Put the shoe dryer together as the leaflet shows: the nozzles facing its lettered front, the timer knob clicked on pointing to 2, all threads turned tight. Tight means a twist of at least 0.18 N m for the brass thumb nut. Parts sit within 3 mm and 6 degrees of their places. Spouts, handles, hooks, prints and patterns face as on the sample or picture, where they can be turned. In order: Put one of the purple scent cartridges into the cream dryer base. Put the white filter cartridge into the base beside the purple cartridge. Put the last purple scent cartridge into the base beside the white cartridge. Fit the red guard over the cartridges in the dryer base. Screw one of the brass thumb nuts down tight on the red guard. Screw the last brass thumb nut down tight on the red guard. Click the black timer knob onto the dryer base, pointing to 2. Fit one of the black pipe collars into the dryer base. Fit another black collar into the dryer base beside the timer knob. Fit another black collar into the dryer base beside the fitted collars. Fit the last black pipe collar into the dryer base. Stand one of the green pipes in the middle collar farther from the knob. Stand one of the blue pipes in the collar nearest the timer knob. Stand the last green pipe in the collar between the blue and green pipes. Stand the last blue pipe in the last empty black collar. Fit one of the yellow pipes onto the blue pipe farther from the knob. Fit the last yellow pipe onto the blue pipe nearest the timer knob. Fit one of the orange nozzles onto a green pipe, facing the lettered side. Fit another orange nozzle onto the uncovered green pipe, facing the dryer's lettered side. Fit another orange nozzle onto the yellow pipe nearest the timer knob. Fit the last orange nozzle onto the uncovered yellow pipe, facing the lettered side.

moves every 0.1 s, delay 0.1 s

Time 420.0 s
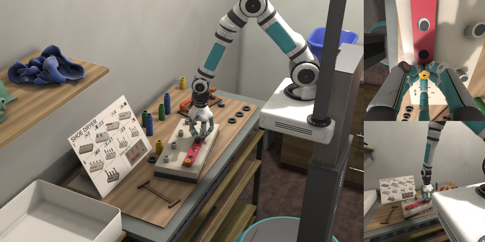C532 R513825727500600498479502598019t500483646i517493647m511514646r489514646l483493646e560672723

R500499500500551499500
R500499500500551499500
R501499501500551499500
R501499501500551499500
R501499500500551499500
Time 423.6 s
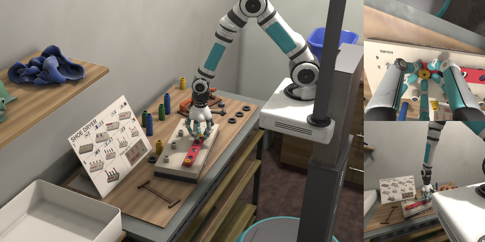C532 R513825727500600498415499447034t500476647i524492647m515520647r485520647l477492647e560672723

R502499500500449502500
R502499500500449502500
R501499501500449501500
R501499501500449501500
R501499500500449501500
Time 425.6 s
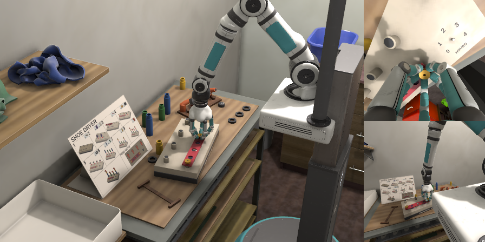C532 R513825727500600498579499439022t500482647i518494648m512515648r489516648l481495648e560672723

R501500500500550499500t500509494i485506491m490489491r508489492l514503492
R501499500500551499500t500512493i481507489m488485489r510485490l518505490
R501499500500551499500
R501499500500551499500t500511494
R501499500500551499500r509487491
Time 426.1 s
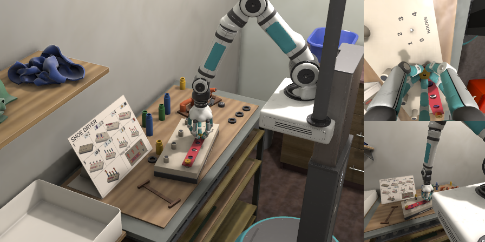C532 R513825727500600498496498400019t500483646i517494647m512514646r490514646l483495646e560672723

R500499500500551499500m488487490
R500498500500551499500
R500498500500551499500
R500499500500551499500
R500498500500551500500
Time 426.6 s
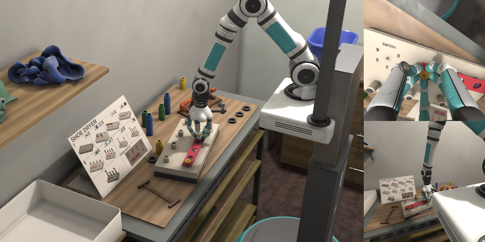C532 R513825727500600498415499448019t500483646i517494647m512514646r490514646l483495646e560672723

R500498500500550500500
R500499500500550499500
R500498500500551499500
R500498500500551500500m488488491r509488492l517503490
R500498501500551500500
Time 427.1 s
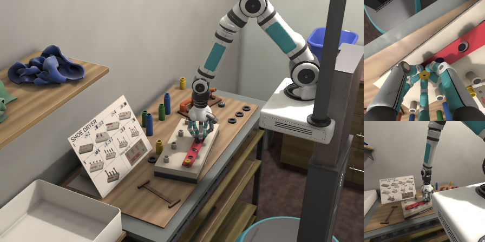C532 R513825727501600499409501541019t500483646i517494647m511514646r489514646l483495647e560672723

R500498501500551499500
R500498501500551499500
R501498501500551500500
R501498501500551500500
R501498501500551499500t500509495i486505492m491491494r508491495l514504493
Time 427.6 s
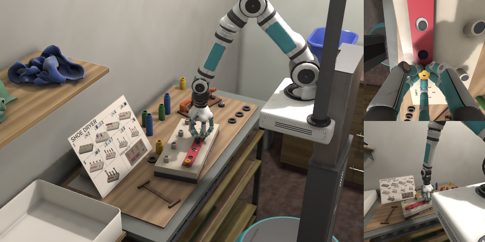C532 R513825727501600498482502598019t500483646i517494647m511514646r489514646l482494647e560672723

R500498501500551499500m490492494r506491495l514503493
R500499501500550500500t500511494i484507490m488491492r507488493l516503491
R500499501500540500500t500512494i483509490m485490491r507485492l518502490
R501498501500527500500r506485492l518500491
R501499501500499500500i485511490m483491491r504484492
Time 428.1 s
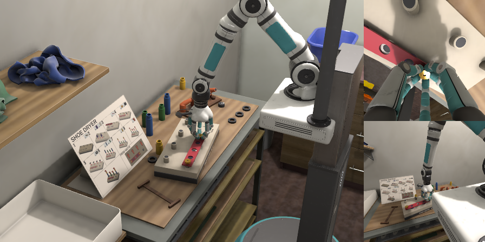C532 R513825727500600498566501575020t500483646i515492647m514512646r492516646l483497646e560672723

Rt500512493m481493491r502483492l518497491
hold
hold
Ri486512490r503483491l518497490
hold
R501499500500508500500i486513490m481493491r503482491l519497490
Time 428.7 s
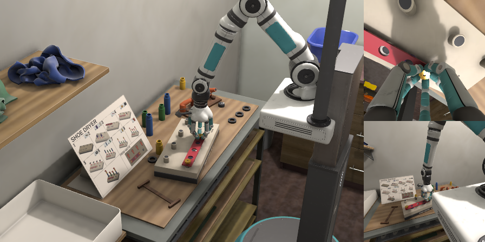C532 R513825727501600498565501576020t500482646i515492647m514512646r491516646l483496646e560672723

R501499500500518500500
R502499501500517500500
hold
Rt501513493i487514490m480494490r502481491l519496490
hold
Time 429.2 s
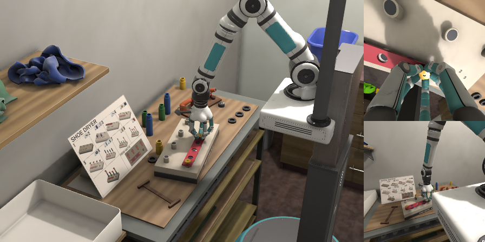C532 R513825727500600498577501563020t500482646i515492647m513513647r491516646l483496646e560672723

Rt501512494i487510491m484491491r504484492l517499491
Rt500505498i495505497m493496497r501493497l508499497
R502498500t500499500i500499500m501500500r501500500l500501500
R501498500m500501500r500501500
Ri500500499l499500500
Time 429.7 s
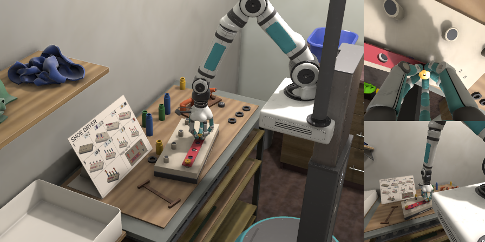C532 R513825727500600498578501563023t500481647i517491647m515513647r492517647l481496647e560672723

R501498500500501500500t500500499i500501499m499502499r499500499
Rt500498499i501501499m500502499r498501499l499498499
Rt500494500i506500500m502506500r495504500l496497500
R502495502t500497500i504500500m500504500r497502500l498498500
R503489505t500496500i506499500m501505500r496503500l495498500
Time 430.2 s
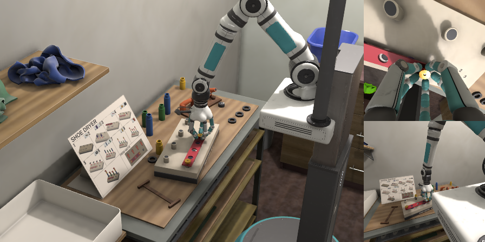C532 R513825727501600498578501562030t500477646i520491647m516517646r488520646l479494647e560672723

R505486515t500494500i507499500m502506500r495504500l493497500
R508486528t500490500i510498500m504508500r493507500l490496500
R511489541500498500500t500489500i511498500m505510500r493508500l489496500
R514494549500495500500l492497500
R515499552501492500500i505499500
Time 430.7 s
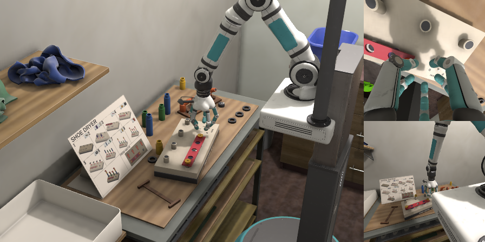C532 R517819741500600498577501564052t500465646i532489646m520527646r480527646l468490646e566668728

R515503553501491500500
R515504552501490501500
R516504552502489501500
R518504552502489500500
R519504552502489500500
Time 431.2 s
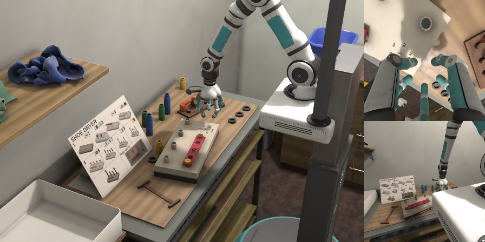C532 R525821770500600499563501577058t500463646i535488647m522530646r479530646l465489647e570670743

R519504551502488501500
R519505551501488501500
R520505551501489500500
R521504550501489500500
R520505550502489501500
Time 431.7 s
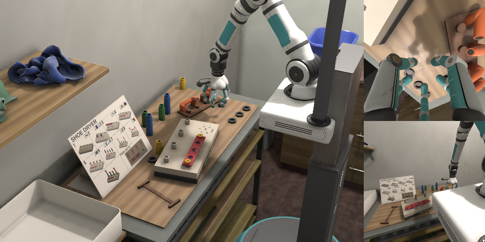C532 R536823798499600500545500589058t500463646i535488647m522530646r479530646l465489647e574674758

R520507549502491501500
R519511545501493500500
R515514537501494500500
R510516526501496500500
R506516515501498500500
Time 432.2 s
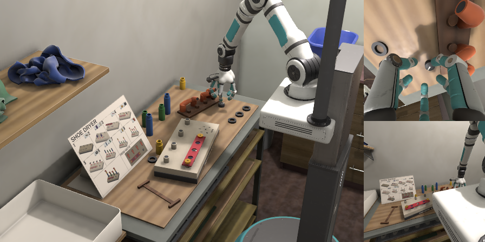C532 R546830823497600501531500595058t500463646i535488647m522530646r479530646l465489647e579682772

R503512506
R501505501
R500501499
hold
R501499499
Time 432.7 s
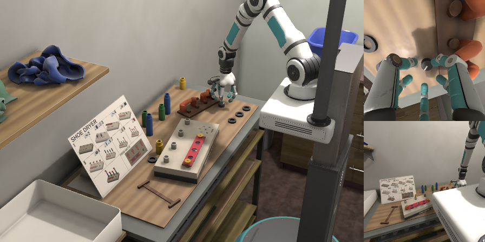C532 R547834825498600502530499595058t500463646i535488647m522530646r479530646l465489647e579687776

hold
hold
hold
hold
R500499499
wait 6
R500509499t500503500i497501500m498498500r501498500l503501500
R500518499t500504500i496502500m498496500r502497500l505501500
R500519500t500504500i496502500m498496500l505501500
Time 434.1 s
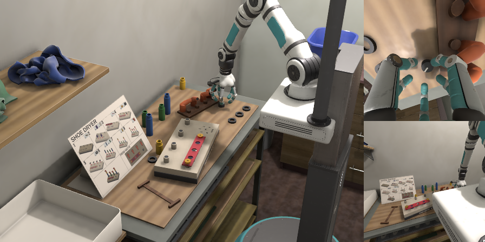C532 R547837825498600502530499595055t500464646i534489647m521529646r479529646l466489647e578688777

R500516500t500504500i495502500m498496500r502497500l505501500
R500509499t500504500i495501500m497497500r502497500l505502500
R500503499t500504500i495501500m497497500r502497500l505502500
Rt500504500i495501500m497497500r502497500l505502500
Rt500504500i495502500m497496500r502497500l505502500
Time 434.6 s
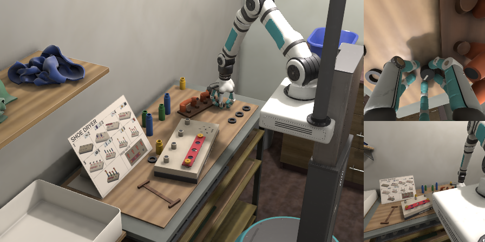C532 R546843825498600502530499595043t500471646i527491647m517524646r482525646l473491647e576693780

Rt500504500i495502500m498496500r502497500l505501500
Rt500504500i501501500m501500500r502497500l505501500
Rt500504501r502497501l505502500
Rt500504501r502497501l505502500
Rt500505500r503496500l505502500
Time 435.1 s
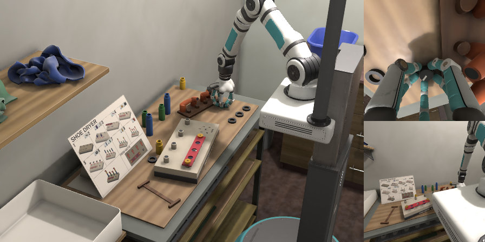C532 R546843825498600502530499595035t500477647i525491647m516523647r485521647l480494647e576693780

Rt500506500r504495500l506502500
Rt500506500r504495500l504501500
Rt500502499i496501499m498497499r502497498l504501498
Rt500506495i489503495m493491495r505492494l509503494
Rt500510493i483505492m489486492r509487490l515504490
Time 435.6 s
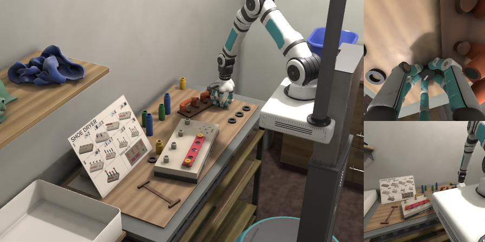C532 R546843825498600502530499595030t500481648i526492647m517523647r488518647l484495647e576693780

Rt500512493i483506491m489485491r510486490l516505489
R501496499t500510495i485505493m491487493r508489493l514504492
R501490498t500507496i488504494m493490495r506492495l510503494
R500482493500499500500i488504495l510503495
R497473483500496500500r507492495
